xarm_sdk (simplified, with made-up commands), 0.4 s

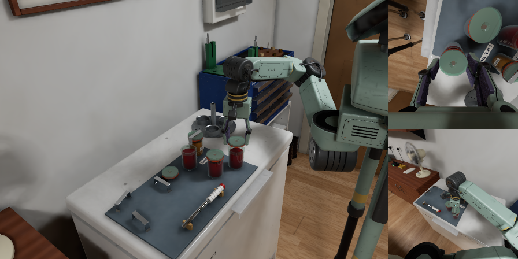R 521 -21 123, 0 0 -100, 99 11 0, 56. Base. Camera 256 806 659, 40 -77 -50, -90 -43 -6
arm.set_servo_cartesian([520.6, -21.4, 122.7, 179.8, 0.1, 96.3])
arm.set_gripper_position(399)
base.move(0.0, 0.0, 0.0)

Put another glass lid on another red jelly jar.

arm.set_servo_cartesian([521.0, -20.4, 113.9, 179.8, 0.0, 96.4])
arm.set_gripper_position(366)
base.move(-0.1, 0.1, 0.0)
